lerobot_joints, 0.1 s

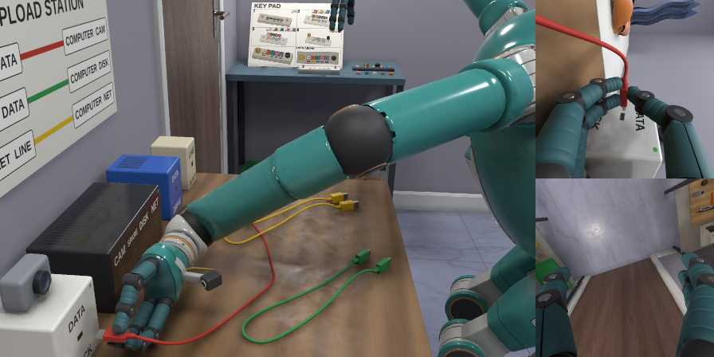R joints 155 83 -105 82 -64 103 119, 527 -341 299, 0 0 -100, 0 100 0, 126, tips 0 -75 146, 12 74 147, -12 74 147. L joints 83 80 -89 67 26 -96 -55, 483 751 55, -15 99 -9, 2 9 100, 3, tips 0 9 145, 12 -10 146, -12 -10 146. Torso joints 348. Base. Camera 116 1188 474, 36 -85 -38, -92 -39 1
{"right_j1.pos": 154.8, "right_j2.pos": 82.7, "right_j3.pos": -104.9, "right_j4.pos": 82.1, "right_j5.pos": -63.7, "right_j6.pos": 103.1, "right_j7.pos": 119.3, "right_grip.pos": 100, "right_thumb_x.pos": 0.0, "right_thumb_y.pos": -74.9, "right_thumb_z.pos": 145.6, "right_index_x.pos": 11.5, "right_index_y.pos": 73.6, "right_index_z.pos": 146.7, "right_middle_x.pos": -11.5, "right_middle_y.pos": 73.6, "right_middle_z.pos": 146.7, "left_j1.pos": 83.4, "left_j2.pos": 79.9, "left_j3.pos": -89.0, "left_j4.pos": 66.9, "left_j5.pos": 25.9, "left_j6.pos": -96.0, "left_j7.pos": -54.8, "left_grip.pos": 2, "left_thumb_x.pos": 0.0, "left_thumb_y.pos": 9.5, "left_thumb_z.pos": 144.9, "left_index_x.pos": 11.5, "left_index_y.pos": -10.2, "left_index_z.pos": 145.9, "left_middle_x.pos": -11.5, "left_middle_y.pos": -10.2, "left_middle_z.pos": 146.2, "t1.pos": 347.9, "forward.pos": 0.0, "left.pos": 0.0, "turn_left.pos": 0.0}

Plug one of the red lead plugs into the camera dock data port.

{"right_j1.pos": 154.8, "right_j2.pos": 82.7, "right_j3.pos": -104.9, "right_j4.pos": 82.1, "right_j5.pos": -63.7, "right_j6.pos": 103.1, "right_j7.pos": 119.3, "right_grip.pos": 100, "right_thumb_x.pos": 0.0, "right_thumb_y.pos": -74.9, "right_thumb_z.pos": 145.6, "right_index_x.pos": 11.5, "right_index_y.pos": 73.6, "right_index_z.pos": 146.8, "right_middle_x.pos": -11.5, "right_middle_y.pos": 73.6, "right_middle_z.pos": 146.8, "left_j1.pos": 83.7, "left_j2.pos": 79.0, "left_j3.pos": -88.9, "left_j4.pos": 65.7, "left_j5.pos": 25.8, "left_j6.pos": -96.0, "left_j7.pos": -55.3, "left_grip.pos": 0, "left_thumb_x.pos": 0.0, "left_thumb_y.pos": -11.6, "left_thumb_z.pos": 133.8, "left_index_x.pos": 11.5, "left_index_y.pos": 7.7, "left_index_z.pos": 137.1, "left_middle_x.pos": -11.5, "left_middle_y.pos": 8.0, "left_middle_z.pos": 137.6, "t1.pos": 347.9, "forward.pos": 0.0, "left.pos": 0.1, "turn_left.pos": 0.0}
